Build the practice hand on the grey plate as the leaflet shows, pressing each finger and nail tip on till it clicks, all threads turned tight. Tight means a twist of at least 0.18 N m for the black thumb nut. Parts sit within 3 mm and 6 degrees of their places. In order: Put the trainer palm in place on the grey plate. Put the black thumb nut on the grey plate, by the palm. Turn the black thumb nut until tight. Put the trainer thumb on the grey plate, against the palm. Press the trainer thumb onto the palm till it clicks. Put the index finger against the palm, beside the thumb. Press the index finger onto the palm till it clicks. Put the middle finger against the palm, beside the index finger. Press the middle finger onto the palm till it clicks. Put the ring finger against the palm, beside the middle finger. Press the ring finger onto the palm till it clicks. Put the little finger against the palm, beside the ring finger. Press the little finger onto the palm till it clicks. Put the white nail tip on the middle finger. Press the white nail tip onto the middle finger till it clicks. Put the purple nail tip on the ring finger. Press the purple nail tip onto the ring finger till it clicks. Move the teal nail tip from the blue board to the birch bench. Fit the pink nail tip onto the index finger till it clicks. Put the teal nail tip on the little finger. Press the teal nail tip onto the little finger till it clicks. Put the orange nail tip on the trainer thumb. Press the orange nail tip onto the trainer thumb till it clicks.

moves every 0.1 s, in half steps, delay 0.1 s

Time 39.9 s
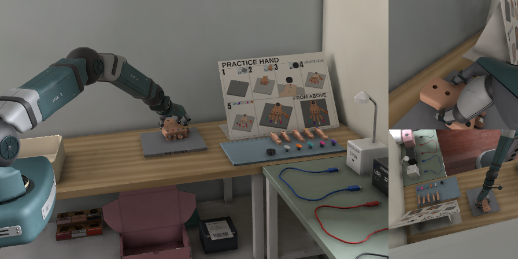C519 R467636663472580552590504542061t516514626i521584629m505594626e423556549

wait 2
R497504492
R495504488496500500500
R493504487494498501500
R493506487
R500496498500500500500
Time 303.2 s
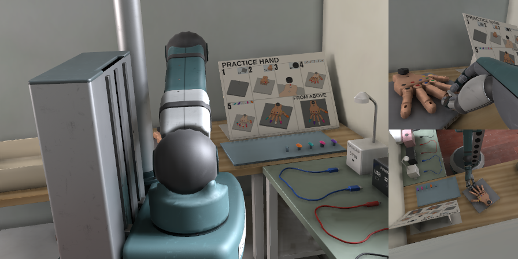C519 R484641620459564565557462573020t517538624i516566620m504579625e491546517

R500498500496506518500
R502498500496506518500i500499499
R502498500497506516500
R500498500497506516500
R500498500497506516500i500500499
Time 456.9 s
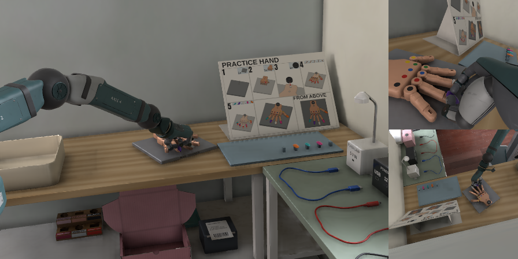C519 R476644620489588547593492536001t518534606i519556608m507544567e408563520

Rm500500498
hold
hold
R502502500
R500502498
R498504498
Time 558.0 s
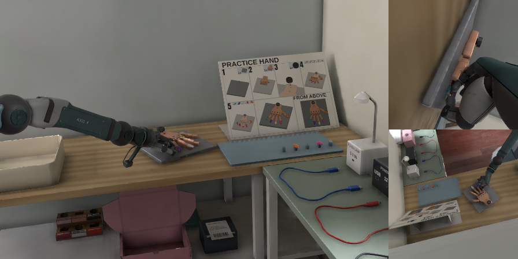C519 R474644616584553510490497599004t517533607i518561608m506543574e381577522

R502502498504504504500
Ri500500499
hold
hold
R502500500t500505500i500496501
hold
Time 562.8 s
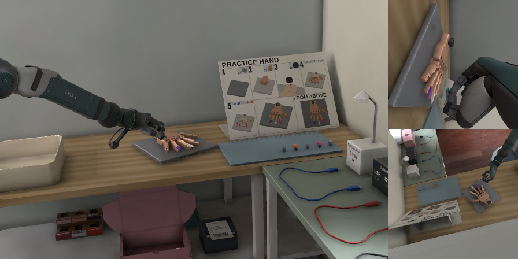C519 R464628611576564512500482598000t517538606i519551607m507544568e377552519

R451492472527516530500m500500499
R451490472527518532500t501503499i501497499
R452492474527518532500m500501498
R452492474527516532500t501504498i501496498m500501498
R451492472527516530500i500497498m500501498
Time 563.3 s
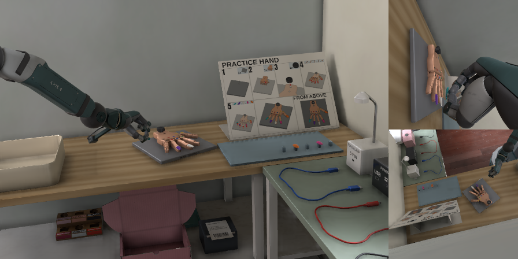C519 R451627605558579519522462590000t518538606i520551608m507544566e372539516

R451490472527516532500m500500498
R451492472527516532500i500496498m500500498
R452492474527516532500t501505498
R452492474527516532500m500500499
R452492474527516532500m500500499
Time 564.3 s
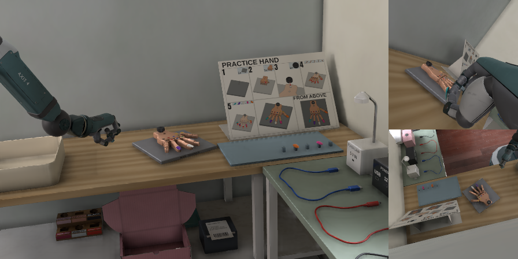C519 R424623592520585549569452554000t518538607i519551608m507545563e363522508

R450494474525516534500
R450494474525514532500
R450494474525514532500t500504498i500497498
R452496474527514532500t501503499m500500502
R452496476527514534500i500497499m500499503
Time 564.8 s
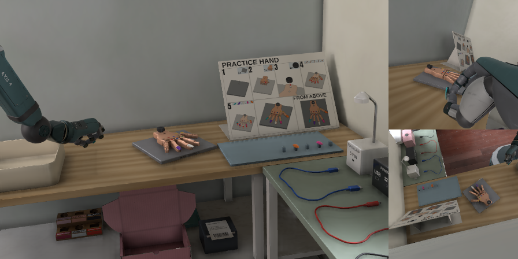C519 R411621586504575566587465534000t517539606i519551608m507545563e359517505

R450496476525514534500m500499504
R450494476525512534500
R452496478525512532500
R458496480521510530500
R462498483518510527500m500500501
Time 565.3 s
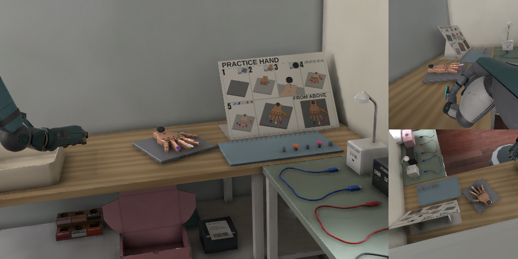C519 R399619580493559581597486518000t518539607i519551608m507544567e355514503

R469496487516508523500
R475498490512506517500
R485498493507502509500
hold
hold
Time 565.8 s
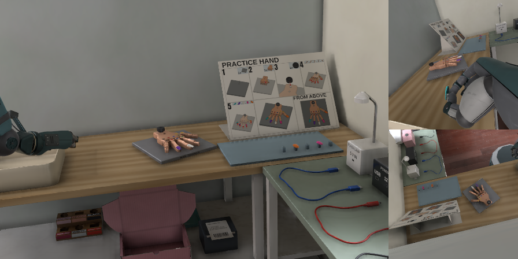C519 R393619578490550586599497513000t518539607i519551608m507543568e353513503

hold
R517510507500502500500
R535522513502506500500
R556536519504508502500
R570544522504510502500
R582554523504512502500
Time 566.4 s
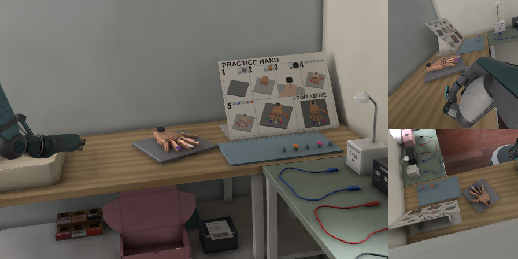C519 R401624581493549587600498509000t518539607i519551608m507543568e360520508

R588564524504512502500i501497498
R576574521504510500500m500500499
R558576515t501504498i501496498
R537570507502504498500i501496497m500501498
R524558500t501505497i501495497m500501498
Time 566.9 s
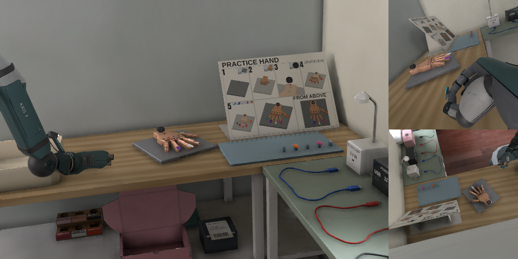C519 R419641588499546589600498502000t518539607i520551608m507544567e372539516

R514540499500502500500m500500497
R508524499t500504498i500497498m500500498
Rt500503498m499500500
R502504498m500500502
Rm500500503
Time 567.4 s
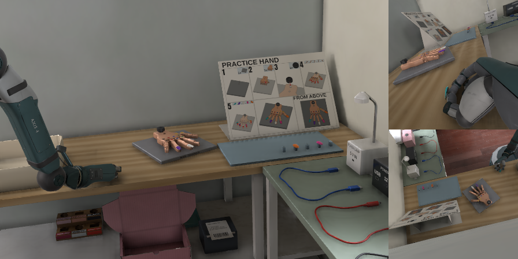C519 R421648588501546589600498501000t518539607i520551608m506544564e374544518

hold
hold
R500500498
R500502498
R500504498
R500504500
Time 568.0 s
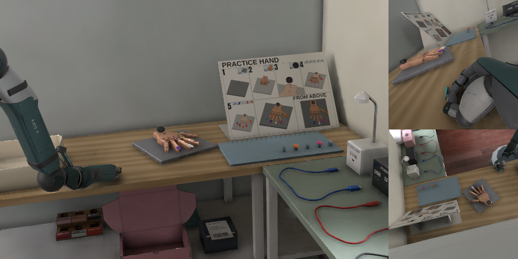C519 R421649587501546589600498500000t518539606i520551608m507544567e374545518

hold
Rt501504498
hold
Rt501505498i500496498m500500499
R500502500500500500500t501505497m500500498
R500500500494498501500m500500497
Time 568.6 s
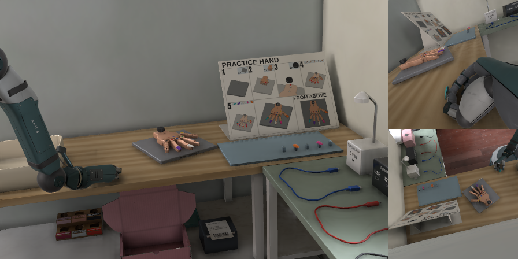C519 R422649587501546589600497500000t518539606i519551608m506544566e374545518

R498500500488496499500t501505497i501495497
R498500500484496499500m500501498
R498500500484496499500t501504498i501496498
R500500500490496501500i501497498m500500501
Rt500503498m500499503
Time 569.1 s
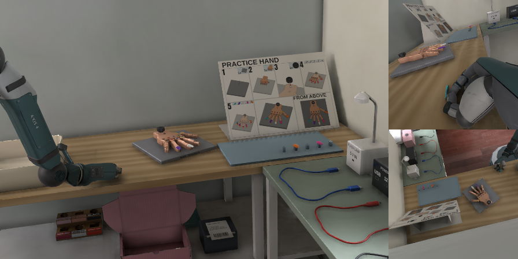C519 R421649587498556583600497504000t518539606i519551609m506545563e373541517

hold
R500500500500500500500m500500503
Rt500502499i500498499m500500501
Rt500501500i500499500m500500499
Rt500499500i500501500
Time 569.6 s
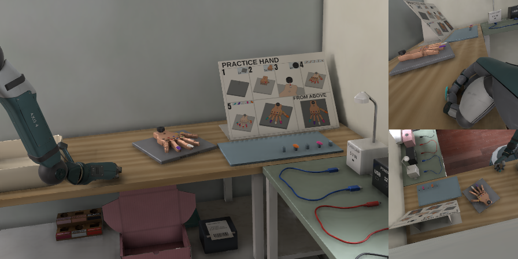C519 R421650587498556583600497504000t518539606i519551608m506544567e373541517

Rt500497500i500505500m500500499
Rt500489499i499516500m500499504
Rt500489501i498514499m500500506
Rm500500506
Rt500497500m500500504
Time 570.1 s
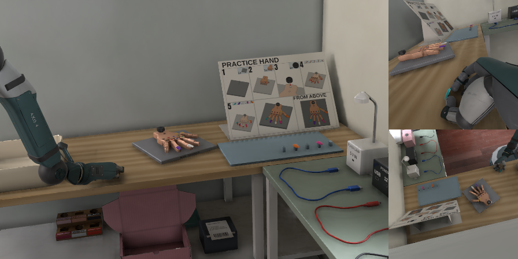C519 R421650587498556583600497504011t517529606i518565608m506543570e373541517

Rm500500503
Rm500500503
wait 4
Rm499501500
hold
hold
hold
R500486498m501499500
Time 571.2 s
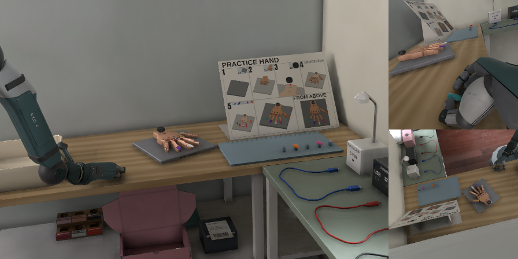C519 R421650587498556583600497504013t518527606i518567607m506544575e373541517

R500472498
R508452499496500498500
R522442500492500497500
R554446499482500496500
R588462498471498492500
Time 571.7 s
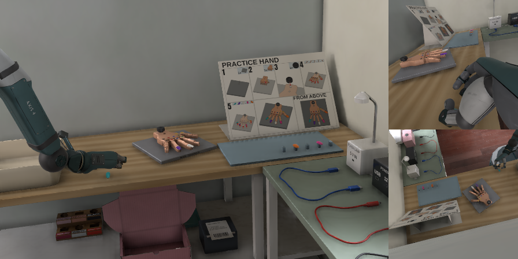C519 R426639587499561579600496505013t518527606i518567607m507543575e371532512

R614474500465496491500
R624480499463494493500
R626480497463494495500
R626480495463492495500
R618484496468492497500
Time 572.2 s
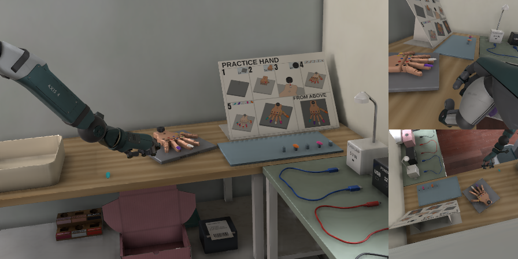C519 R456634587499583556599493512013t517527606i518567607m507543575e379536507

R608486497472492498500
R586488497478492500500
R566490494484494499500
R538494495492496499500
hold
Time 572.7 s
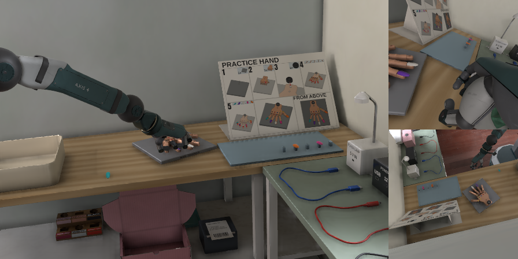C519 R476632586497592540598495519013t517527606i518567607m507543575e387548507

R502500498500500500500
hold
hold
B501500500
R500500500 B507500500
B519500500
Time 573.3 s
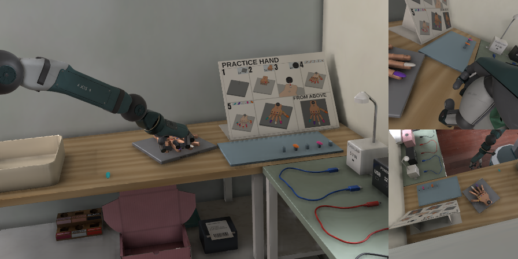C519 R476632586497592540598495519013t517527606i518567607m507543575e388549507

B533500500
B546500500
B555500500
B562500500
B566500500
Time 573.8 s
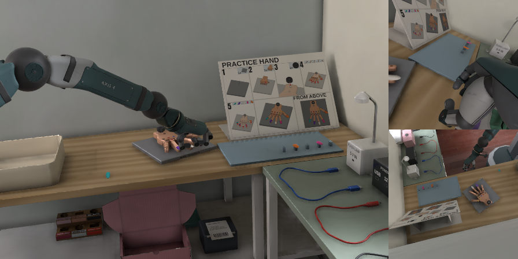C519 R496632590497592540598495519013t517527606i518567607m507543575e410549512

B567500500
B563500501
B557500501
B547500501
B536500500
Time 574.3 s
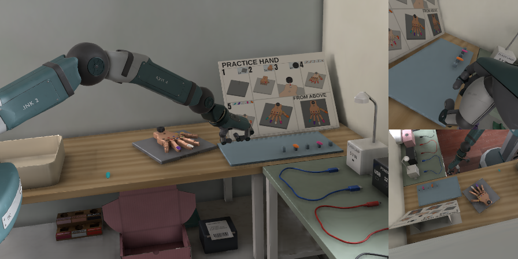C519 R527632596496592540598495519013t517527606i518567607m507543575e440549518

B522500500
B511500500
B510500500
B520500501
B535500501
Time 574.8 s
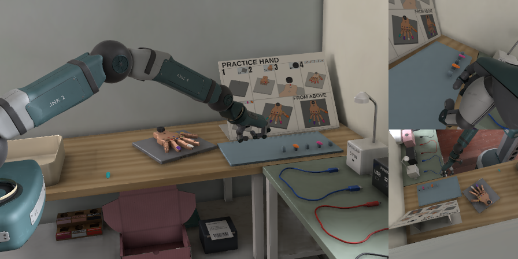C519 R536631598497592540598495519013t517527606i518567607m507543575e449549520

B548500500
B557500499
B563500500
B566500500
B565500500
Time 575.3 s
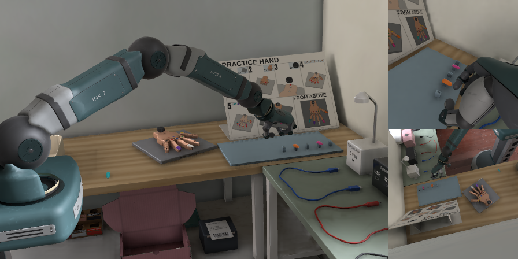C519 R563632603497592540598495519013t517527606i518567607m507543575e478549525

B561500500
B555500500
B545500500
B533500500
B519500500
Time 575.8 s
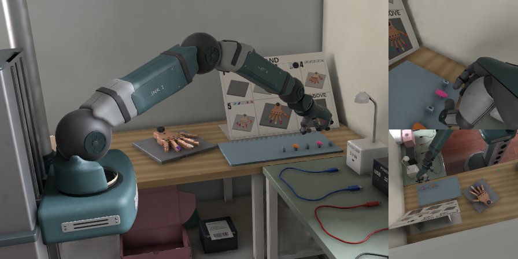C519 R591632608496592540598496519013t517527606i518567607m507543575e503549530

hold
hold
hold
hold
hold
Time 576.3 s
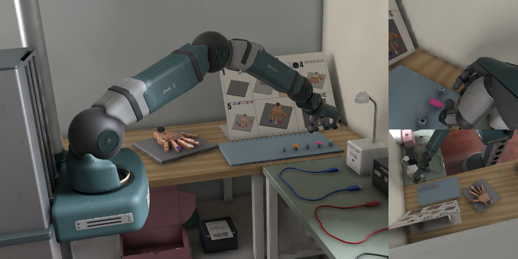C519 R593632609497592540598495519013t517527606i518567607m507543575e505549530

hold
R500514502498498500500t500502500i500498500
R502530504m500500498
R503542508496496500500m500500499
R505540508496496498500i500499500
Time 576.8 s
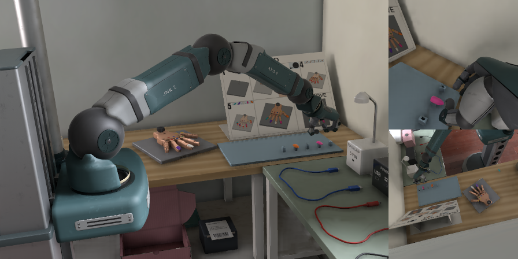C519 R594636609496592539598496520011t518529606i518565607m507543574e506553531

R505534506t500499500i500500501
R502524502498498498500t500501499i500498499
R500512502t500499500i500499500
Rt500501501
Rt500500501
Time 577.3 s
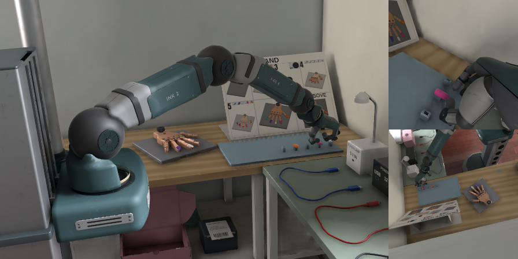C519 R594643611496593537597495523010t518529606i518564607m507543574e507558532

hold
R500500500
R499504508500500500500
R497508516500500502500
R496510520
R496510518502500502500
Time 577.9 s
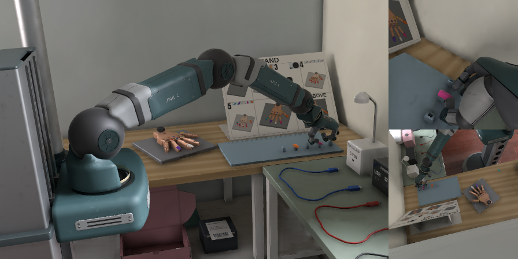C519 R594644613495593537597496523009t517529607i518564608m507543574e507561533

R495508514
R497508510
R497506506
R498504504
hold
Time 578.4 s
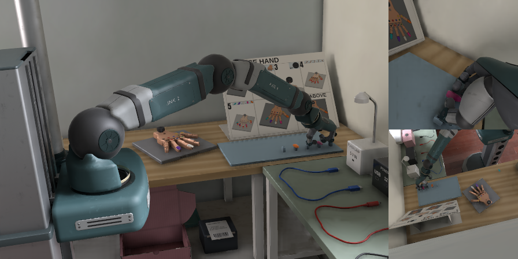C519 R593646616494592538597496524009t517529607i518564608m507543574e506563535

hold
R500502500
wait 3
Rt500505500i500495500
hold
Ri500495500
Rt500503500i501495500
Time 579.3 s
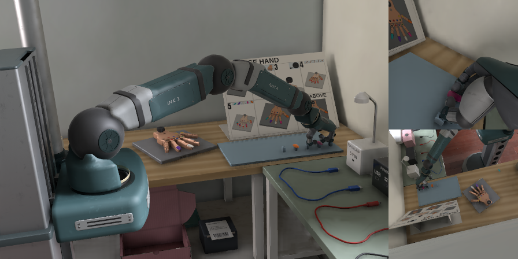C519 R593646616494592538597497524003t518533607i518560608m507543574e506563535

Ri501495500
Rt500498499i500499499
Rt500499499i500499499m500500499
Rm500500498
Rm500500497
hold
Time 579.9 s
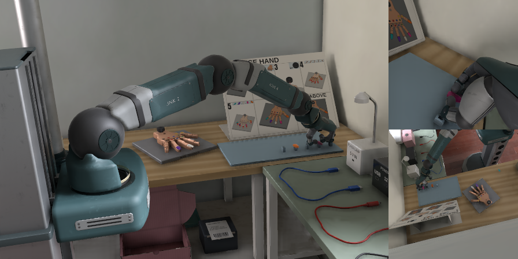C519 R593646616494592538597496524003t518533606i518558608m507543572e506564535

Rm500500498
hold
hold
hold
Rm500500499
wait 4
R500500500
R500498500
R500496500
Rt500501499i500498499
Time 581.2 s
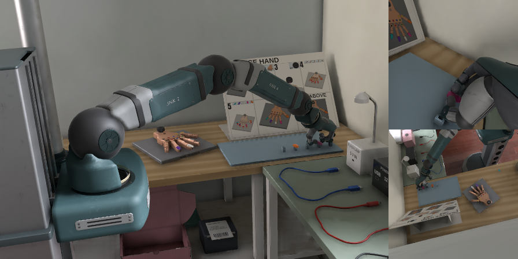C519 R593645616494592538597497524003t518533606i518558608m507543569e506563535

R500496500
R500494500t500501500
hold
R500494500
hold
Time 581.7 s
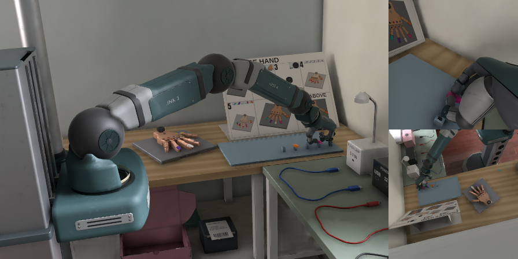C519 R593644616494592538597496524003t518533607i518558608m507543569e506563535

R500494500
R500492500
R500492500
hold
R500498500
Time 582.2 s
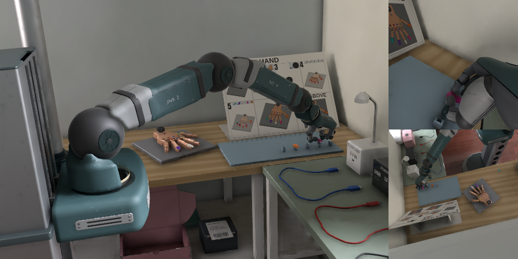C519 R593643616494592538597496524003t518533607i518558608m507543569e506562534

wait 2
R496490498
R488476497500500500500
R474464498500498500500
R462458501498494498500
R440464507496488498500
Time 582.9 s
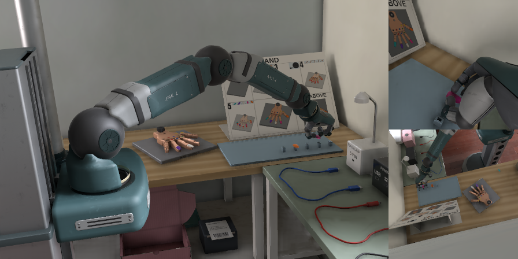C519 R589638616494592538597496525003t518533607i518558608m507543569e504553534

R421474513494484499500
R403486518492480497500
R395494521490476497500
R390498524490474497500
R388498524492474497500
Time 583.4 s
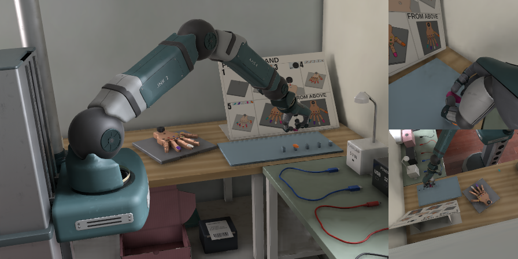C519 R568633619492595531591495540003t518533607i518558608m507543569e493538535

R388498524492474497500
R388498524492474497500
R388498526492474497500
R388498526492474497500
R388498524494474497500
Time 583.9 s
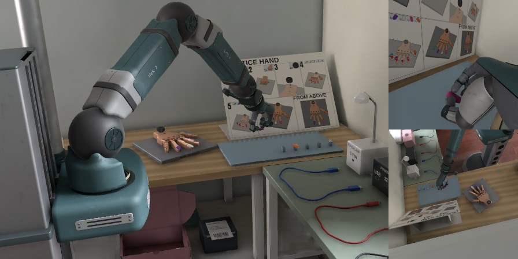C519 R539633624490597522580495560003t518533607i518558608m507543569e482529537

R386498524494474497500
R386498524494474497500
R388500524494474497500
R395508515496480500500
R406514508498486502500
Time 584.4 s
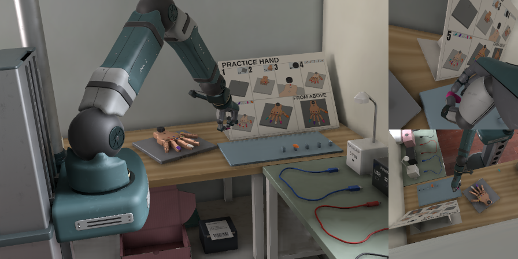C519 R512633629489598514564496577003t518533607i518558608m507543569e471524539

R422520501500490502500
R438520497500494504500
R453518496
R468512497500498504500
R482508500
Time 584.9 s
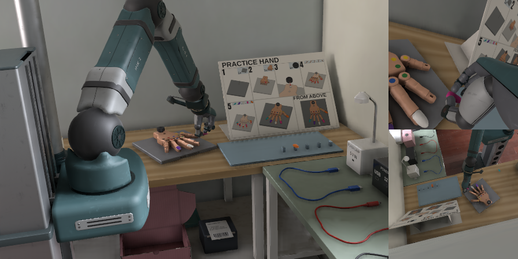C519 R496637629486598513559497581003t518533607i518558608m507543569e466523540

hold
R498500500
hold
R502500500
R510506501500500498500
R518512500
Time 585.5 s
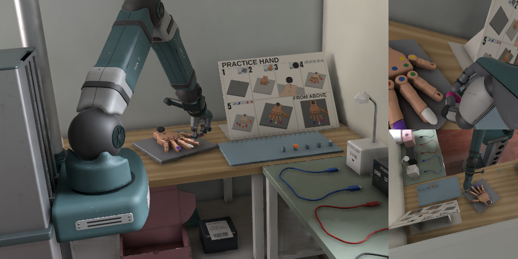C519 R494638629486598513559498581003t518533607i518558608m507543569e466523541

R508516501
R494514505
R490508505
R494506503500500500500
R496502502
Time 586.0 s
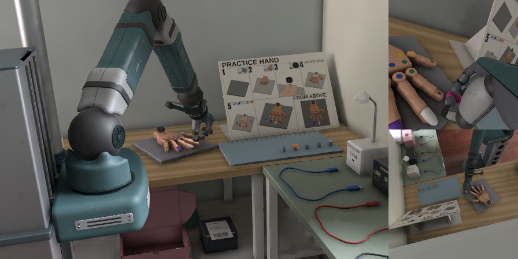C519 R495641629486598513558497581003t518533607i518558608m507543569e466526542

hold
R498500500500500500500
hold
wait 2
R492502505
R485504507500500502500
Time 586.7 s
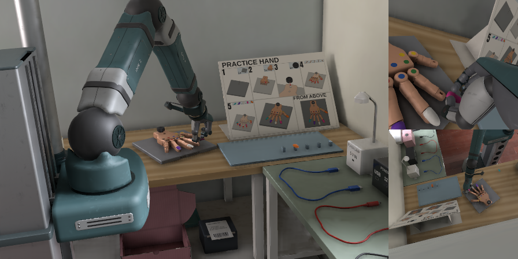C519 R494642630486598513558498581003t518533607i518558608m507543569e466526543

R483504510
R487502509502500502500
R491502507
R494502505
hold
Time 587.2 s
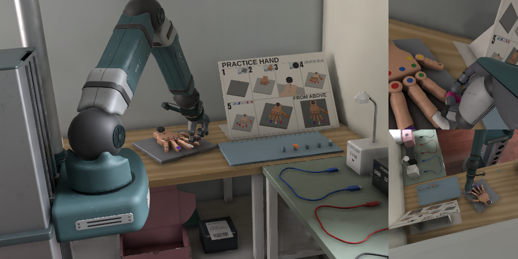C519 R491643632484598514558498581003t518533607i518558608m507543569e465527544

hold
hold
R500502500
hold
R500502502
R500502500t500501499
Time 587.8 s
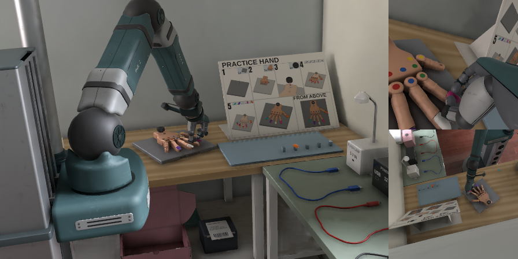C519 R491643632484598514558498581002t518533606i518558607m507543569e465527544

R500502500
hold
Ri500498500
hold
hold
